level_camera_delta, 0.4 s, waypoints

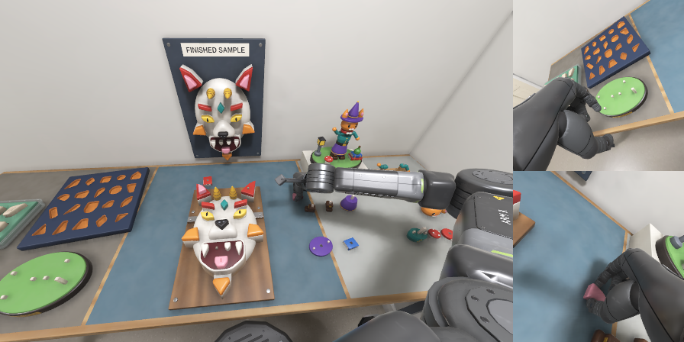R 158 532 446, 0 100 0, 0 0 100, 7, tips 15 31 124, 15 62 126, 6 44 69, -9 40 61, -21 40 55. L -484 324 16, 0 100 0, 35 0 -94, 24, tips 15 -20 124, 15 -74 125, 6 -44 74, -10 -40 66, -21 -39 59. Base. Camera 549, 1 68 74, 100 -1 0

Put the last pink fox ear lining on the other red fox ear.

R493454500499486500493t501509498i502491497m500500495r500501497l500501497 L500500500t500500500i500500500m500500501r500500499l501500500 B500500500
